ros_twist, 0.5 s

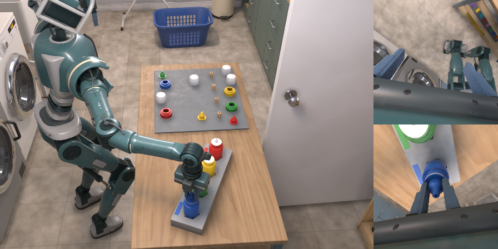R 151 -782 938, 0 -1 -100, 54 -84 0, 25. L 286 367 1077, 1 0 -100, 0 -100 0, 110. Base. Camera -303 -1442 2017, 40 61 -68, 84 -55 0

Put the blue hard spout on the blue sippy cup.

right_twist: {linear: {x: 0.000, y: 0.000, z: 0.000}, angular: {x: 0.00, y: 0.00, z: 0.00}}
right_gripper: {position: 0.038}
left_twist: {linear: {x: 0.000, y: 0.000, z: 0.000}, angular: {x: 0.00, y: 0.00, z: 0.00}}
left_gripper: {position: 0.110}
cmd_vel: {linear: {x: 0.000, y: 0.000}, angular: {z: 0.000}}
